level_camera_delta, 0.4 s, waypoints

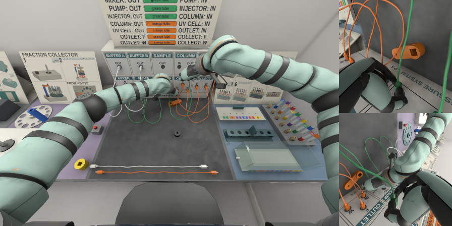R 81 292 425, 15 69 71, -98 21 1, 3, tips 15 27 90, 16 48 92, 6 38 53. L 1 469 543, -27 59 76, -90 -43 0, 3, tips 16 -27 91, 15 -48 92, 5 -38 52. Base. Head 0 46. Camera 1392, 0 78 62, 100 0 0

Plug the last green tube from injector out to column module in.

R500500500499500501497t501516491i503485491m500500500 L500499504527513500497t501483491i504516490m500500500 B500500500
